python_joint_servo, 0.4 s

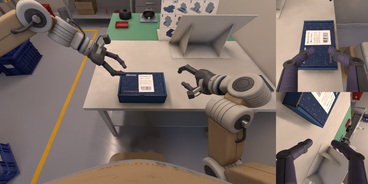R joints 11 -2 -16 140 45 -100 -59, 432 -189 971, 73 33 -60, 47 40 79, 40, tips 0 -29 146, 0 28 146. L joints 84 31 -72 83 -65 19 147, 462 65 990, 2 -73 -68, -100 -2 0, 26, tips 0 22 146, 0 -21 147. Torso joints 481. Base. Head 0 54. Camera 95 1 1340, 58 0 -82, 0 -100 0
right.servo_j([0.195, -0.038, -0.273, 2.447, 0.782, -1.746, -1.031])
right.gripper.move(0.040)
right.move_thumb(0.000, -0.029, 0.146)
right.move_index(0.000, 0.028, 0.146)
left.servo_j([1.459, 0.536, -1.250, 1.446, -1.136, 0.334, 2.569])
left.gripper.move(0.026)
left.move_thumb(0.000, 0.022, 0.146)
left.move_index(0.000, -0.021, 0.147)
torso.move(0.481)
base.move(0.000, 0.000, 0.000)
head.move(0.001, 0.950)

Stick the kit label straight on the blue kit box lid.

right.servo_j([0.192, -0.041, -0.273, 2.447, 0.786, -1.744, -1.037])
right.move_index(0.000, 0.027, 0.146)
left.servo_j([1.384, 0.322, -1.339, 1.314, -0.996, 0.238, 2.554])
left.move_thumb(0.000, 0.021, 0.146)
left.move_index(0.000, -0.021, 0.146)
head.move(-0.001, 0.949)
